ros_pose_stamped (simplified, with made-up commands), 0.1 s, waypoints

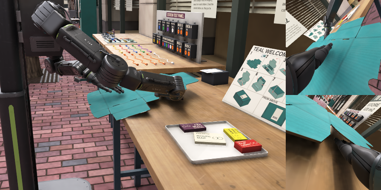R 590 -165 774, 9 21 -97, 37 90 22, 25, tips 47 87 62, 22 120 81, 3 129 86, -15 122 82, -33 101 74. L 308 -1 798, 25 -15 -96, -80 52 -29, 25, tips 47 -87 63, 23 -120 81, 4 -129 86, -15 -119 85, -33 -104 71. Base. Camera 119 -1387 1236, 25 92 -29, 97 -26 1
right_pose: {position: {x: 0.5897, y: -0.1649, z: 0.7740}, orientation: {x: 0.190, y: 0.975, z: 0.110, w: 0.024}}
right_gripper: {position: 0.0245}
right_thumb: {thumb_x: 0.0469, thumb_y: 0.0873, thumb_z: 0.0625}
right_index: {index_x: 0.0225, index_y: 0.1200, index_z: 0.0812}
right_middle: {middle_x: 0.0032, middle_y: 0.1288, middle_z: 0.0859}
right_ring: {ring_x: -0.0152, ring_y: 0.1218, ring_z: 0.0818}
right_little: {little_x: -0.0330, little_y: 0.1010, little_z: 0.0745}
left_pose: {position: {x: 0.3082, y: -0.0008, z: 0.7983}, orientation: {x: -0.473, y: 0.869, z: -0.125, w: 0.073}}
left_gripper: {position: 0.0246}
left_thumb: {thumb_x: 0.0465, thumb_y: -0.0872, thumb_z: 0.0627}
left_index: {index_x: 0.0227, index_y: -0.1203, index_z: 0.0815}
left_middle: {middle_x: 0.0041, middle_y: -0.1286, middle_z: 0.0859}
left_ring: {ring_x: -0.0150, ring_y: -0.1195, ring_z: 0.0848}
left_little: {little_x: -0.0331, little_y: -0.1036, little_z: 0.0714}
base: {forward: 0.0000, left: 0.0000, turn_left: 0.000}

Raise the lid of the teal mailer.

right_pose: {position: {x: 0.5896, y: -0.1652, z: 0.7740}, orientation: {x: 0.190, y: 0.975, z: 0.110, w: 0.023}}
right_gripper: {position: 0.0243}
right_thumb: {thumb_x: 0.0459, thumb_y: 0.0871, thumb_z: 0.0637}
right_index: {index_x: 0.0220, index_y: 0.1204, index_z: 0.0814}
right_middle: {middle_x: 0.0031, middle_y: 0.1290, middle_z: 0.0858}
right_little: {little_x: -0.0330, little_y: 0.1028, little_z: 0.0717}
left_pose: {position: {x: 0.3173, y: -0.0247, z: 0.7740}, orientation: {x: -0.498, y: 0.853, z: -0.130, w: 0.080}}
left_gripper: {position: 0.0239}
left_thumb: {thumb_x: 0.0477, thumb_y: -0.0872, thumb_z: 0.0629}
left_middle: {middle_x: 0.0032, middle_y: -0.1282, middle_z: 0.0863}
left_ring: {ring_x: -0.0155, ring_y: -0.1215, ring_z: 0.0830}
left_little: {little_x: -0.0330, little_y: -0.1028, little_z: 0.0720}
base: {forward: 0.0004, left: -0.0005, turn_left: 0.000}
